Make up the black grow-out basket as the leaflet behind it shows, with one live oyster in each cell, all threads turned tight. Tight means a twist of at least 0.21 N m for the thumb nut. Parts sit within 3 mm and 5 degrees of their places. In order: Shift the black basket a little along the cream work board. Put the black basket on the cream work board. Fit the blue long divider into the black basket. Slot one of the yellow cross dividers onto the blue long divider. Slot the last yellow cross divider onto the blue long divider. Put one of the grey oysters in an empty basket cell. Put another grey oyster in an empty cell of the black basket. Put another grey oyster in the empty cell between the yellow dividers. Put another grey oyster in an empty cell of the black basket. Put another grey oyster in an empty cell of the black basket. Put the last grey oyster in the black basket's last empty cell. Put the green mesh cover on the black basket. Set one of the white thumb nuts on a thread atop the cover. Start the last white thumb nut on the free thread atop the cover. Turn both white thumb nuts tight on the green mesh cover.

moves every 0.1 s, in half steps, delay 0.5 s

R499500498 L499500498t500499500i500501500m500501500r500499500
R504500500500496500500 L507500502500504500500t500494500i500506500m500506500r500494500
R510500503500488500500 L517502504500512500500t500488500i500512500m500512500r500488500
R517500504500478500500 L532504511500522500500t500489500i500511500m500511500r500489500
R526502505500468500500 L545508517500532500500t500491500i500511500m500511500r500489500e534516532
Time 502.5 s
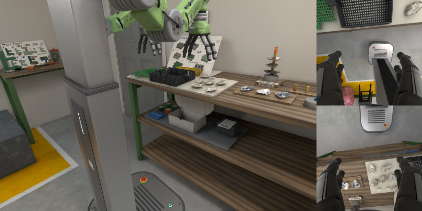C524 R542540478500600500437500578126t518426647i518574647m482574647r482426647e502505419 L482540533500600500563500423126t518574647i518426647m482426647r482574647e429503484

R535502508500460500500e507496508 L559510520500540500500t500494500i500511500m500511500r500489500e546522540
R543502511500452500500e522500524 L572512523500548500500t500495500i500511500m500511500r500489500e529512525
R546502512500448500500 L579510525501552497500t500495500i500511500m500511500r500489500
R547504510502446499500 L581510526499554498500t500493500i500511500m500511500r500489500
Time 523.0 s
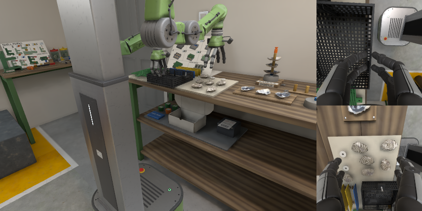C524 R575559524500600500431500428126t518426647i518574647m482574647r482426647e525514468 L495576548500600500431500428010t518513646i518487646m482487646r482513647e431529510

L573498583
L571498580503502498500
L569498576
L559498566
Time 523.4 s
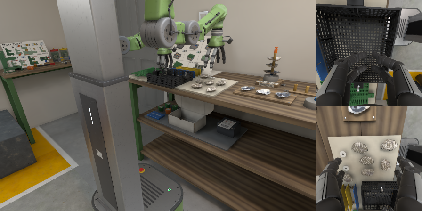C524 R575559524500600500431500428126t518426647i518574647m482574647r482426647e525514468 L507571562500600499431499428010t518513646i518487646m482487646r482513647e446526520

L548498554
L534498537
L521498522
L507500510
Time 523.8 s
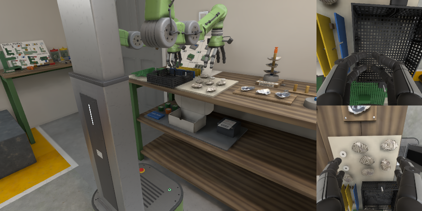C524 R575559524500600500431500428126t518426647i518574647m482574647r482426647e525514467 L521571578499600499431498428010t518513646i518487646m482487646r482513647e463522534

hold
L499498498
L499498498
hold
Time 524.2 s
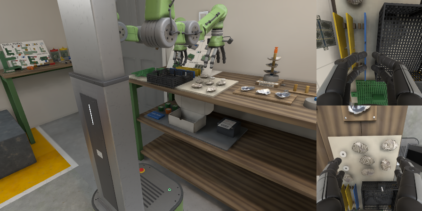C524 R575559524500600500431500428126t518426647i518574647m482574647r482426647e525514467 L534571592499600499431499428010t518513646i518487646m482487646r482513647e474516544

hold
hold
L499514498
L499530498
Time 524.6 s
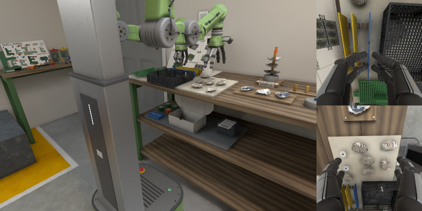C524 R575559524500600500431500428126t518426647i518574647m482574647r482426647e525514467 L535571593500600500430500428010t518513646i518487646m482487646r482513647e475516545

L500540500
L500540500
L499536498e501518502
L497526500e501514502
L497512500e501508502
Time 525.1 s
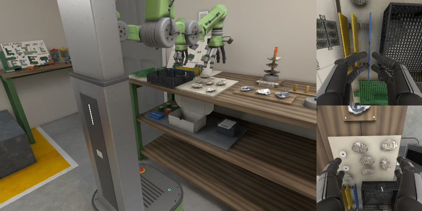C524 R575559524500600500431500428126t518426647i518574647m482574647r482426647e525514467 L535572593500600500431500428010t518513646i518487646m482487646r482513647e475516545

Le501500502
L498498497
hold
Lt500498500i500502500m500502500r500497500
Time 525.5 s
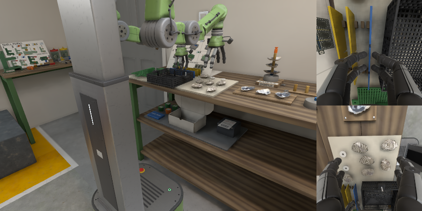C524 R575559524500600500431500428126t518426647i518574647m482574647r482426647e525514467 L536581594500600500431500428010t518513646i518487646m482487646r482513647e475519545

Lt500496500i500504500m500504500r500495500
Lr500495500
Lt500496500i500505500m500504500r500495499
Lt500496500i500505500m500504500r500495499
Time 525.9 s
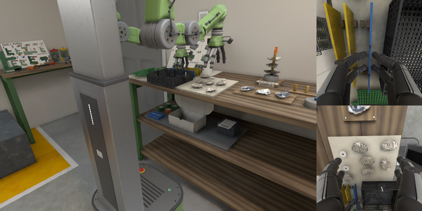C524 R575559524500600500431500428126t518426647i518574647m482574647r482426647e525514467 L536582594500600500430500428010t518513646i518487646m482487646r482513647e475520545

Li500500501m500500501r500499500
L499496498t500491496i500515493m500515493r500485493
L499484498t500481489i500530481m500530482r500470482
L499468498t500474482i500540470m500539471r500461471
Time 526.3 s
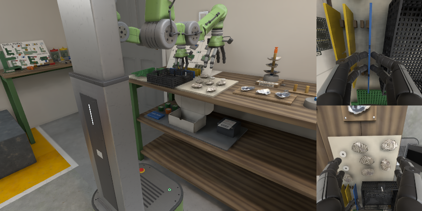C524 R575559524500600500431500428126t518426647i518574647m482574647r482426647e525514467 L536582594500600500430500428004t518510646i518490646m482490646r482509647e475520545

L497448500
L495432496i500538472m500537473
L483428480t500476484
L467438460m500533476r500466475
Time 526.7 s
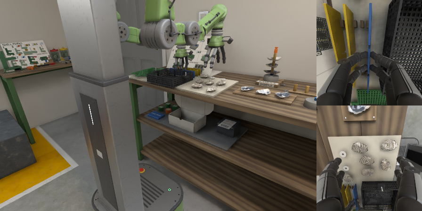C524 R575559524500600500431500428126t518426647i518574647m482574647r482426647e525514467 L536582594500600500430500428000t518507646i518491647m482491647r482507647e475520545

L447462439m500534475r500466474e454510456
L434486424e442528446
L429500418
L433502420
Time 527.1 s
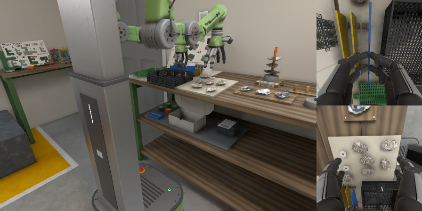C524 R575559524500600500431500428126t518426647i518574647m482574647r482426647e525514467 L535572593500600500431501428000t518506645i518493646m482495644r482503645e475517545

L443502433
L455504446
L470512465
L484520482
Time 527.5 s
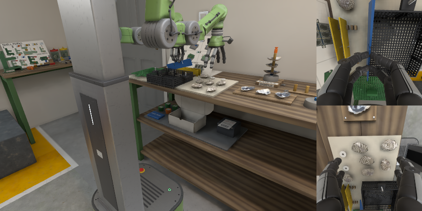C524 R575559524500600500431500428126t518426647i518574647m482574647r482426647e525514467 L526564582501600501430501428000t519507645i518493646m482495644r482503645e465518536

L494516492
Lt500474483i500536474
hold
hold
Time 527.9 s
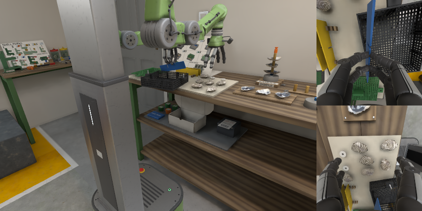C524 R575559524500600500431500428126t518426647i518574647m482574647r482426647e525514468 L514564568501600501430502428000t519507645i518493645m482495644r482504645e452521525

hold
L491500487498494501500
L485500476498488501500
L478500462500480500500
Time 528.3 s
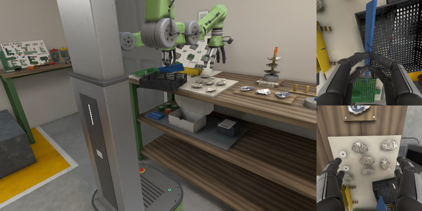C524 R575559524500600500431500428126t518426647i518574647m482574647r482426647e525514468 L512566566500600501430501428000t519507645i518494645m482495644r482504645e450522523

L474500452500472500500e469504473
L471500449500470500500e467508474
L475500454498474501500e472510478
Re501500502 L480500465498480501500e480508485
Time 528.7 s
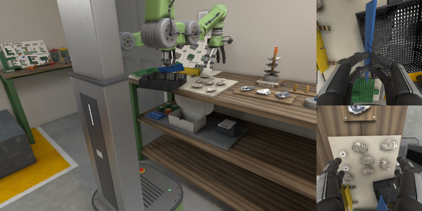C524 R575559524500600500431500428126t518426647i518574647m482574647r482426647e525514467 L511566564500600500433500426000t519507645i518494645m482495644r482504645e450522523

L488498476498486501500
hold
L498500497500498500500
L499500498
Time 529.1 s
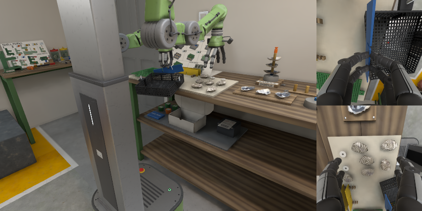C524 R575559524500600500431500428126t518426647i518574647m482574647r482426647e525514468 L506566555500600501448501415000t519507645i518494645m482495644r482504645e443523517

hold
hold
hold
hold
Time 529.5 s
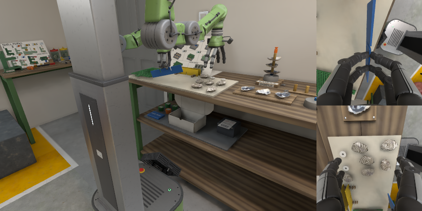C524 R575559524500600500431500428126t518426647i518574647m482574647r482426647e525514468 L504566551500600500455500411000t519507645i518494645m482495644r482504645e439524515

hold
hold
hold
L506500508500502503500
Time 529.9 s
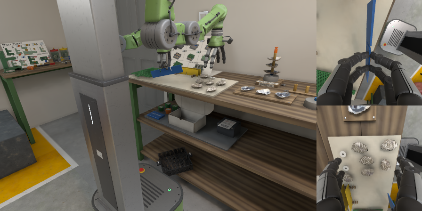C524 R575559524500600500431500428126t518426647i518574647m482574647r482426647e525514468 L504567551500600500455500411000t519507645i518494645m482495644r482504645e439524515

L516502518501504504500
L525504529502506506500
L531504537501508509500
L538504544501512512500
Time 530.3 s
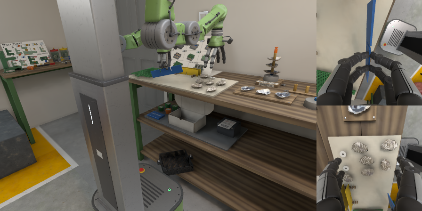C524 R575559524500600500431500428126t518426647i518574647m482574647r482426647e525514468 L504567551500600500455500411000t519507645i518494645m482495644r482504645e439524515

L543506550503512510500
L545506554503512510500
L545506554504514512500
L547506552504514512500
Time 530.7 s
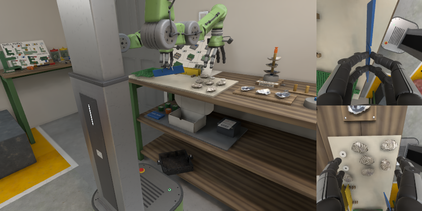C524 R575559524500600500431500428126t518426647i518574647m482574647r482426647e525514468 L507567555497600501453499412000t519507645i518494645m482495644r482504645e444523518

L548508554504514512500
L545508554503512510500
L543508550503512510500
L540508545503510508500
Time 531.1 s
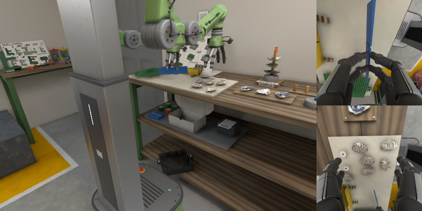C524 R575559524500600500431500428126t518426647i518574647m482574647r482426647e525514468 L517569567486599502445494417000t519507645i518494645m482495644r482504645e458521526

L535508539503508505500
L529508534
L524508530503504500500
L521508527
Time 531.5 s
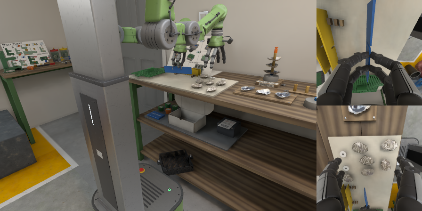C524 R575559524500600500431500428126t518426647i518574647m482574647r482426647e525514467 L527571579477597505438489422000t519507645i518494645m482495644r482504645e474517535

L520508525500502500500
L515506521500502500500
L510502515
L503500505
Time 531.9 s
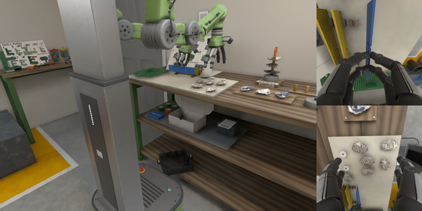C524 R575559524500600500431500428126t518426647i518574647m482574647r482426647e525514467 L535573587473596507435487425000t519507645i518494645m482495644r482504645e484513542

L500498500
hold
hold
hold
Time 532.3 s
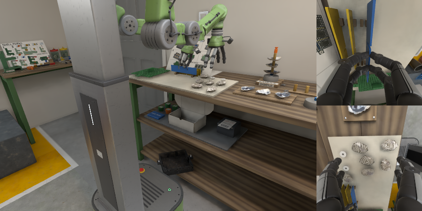C524 R575559524500600500431500428126t518426647i518574647m482574647r482426647e525514467 L539575593472596507434486426000t519507645i518494645m482495644r482504645e490509547

L497500500
L498502501
L501504502i501536475
L500508500
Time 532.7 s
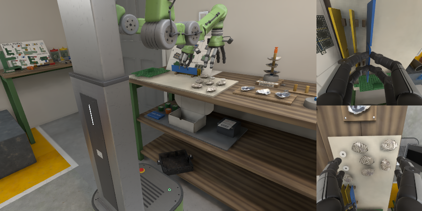C524 R575559524500600500431500428126t518426647i518574647m482574647r482426647e525514467 L539575593472596508434487426000t519507645i518494645m482495644r482504645e491508547

L499508498
L496508498
L496508498
L496510498
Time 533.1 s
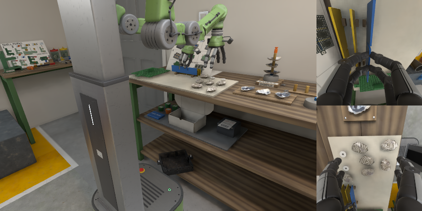C524 R575559524500600500431500428126t518426647i518574647m482574647r482426647e525514467 L540576593472596508434487426000t519507645i518494645m482495644r482504645e491508548

L499508498
L499508498
L497506500
L496502498
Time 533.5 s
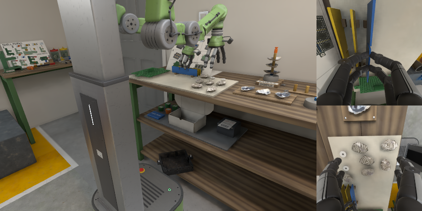C524 R575559524500600500431500428126t518426647i518574647m482574647r482426647e525514467 L540578594472596508434487426000t519507645i518494645m482495644r482504645e492508548

hold
hold
hold
hold
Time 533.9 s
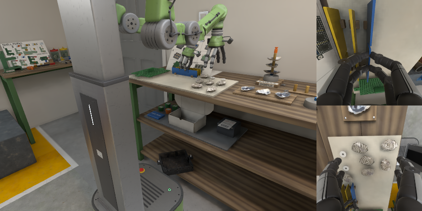C524 R575559524500600500431500428126t518426647i518574647m482574647r482426647e525514467 L540580593472596507434487426000t519507645i518494645m482495644r482504645e492509548

hold
L496500498
hold
hold
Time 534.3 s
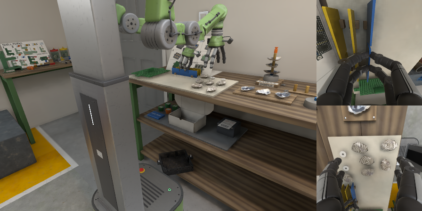C524 R575559524500600500431500428126t518426647i518574647m482574647r482426647e525514467 L540580593472596508434487426000t519507645i518494645m482495644r482504645e492509548

Lt500486493i500520490m500519490r500480489
Lt500501500i500501500m500501500r500499500
Li500499500m500499500r500501500
Lt500501500i500499500m500499500
Lt500501499i500498499m500499499r500501499
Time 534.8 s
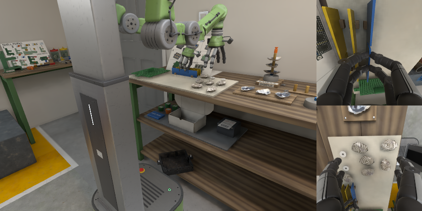C524 R575559524500600500431500428126t518426647i518574647m482574647r482426647e525514467 L540580593473596508434487426000t519507645i518494645m482495644r482504645e492509548

Lm500499499r500501499
Lt500501500i500498500
Lt500501500
Li500499500
Li500498500m500498501r500504501
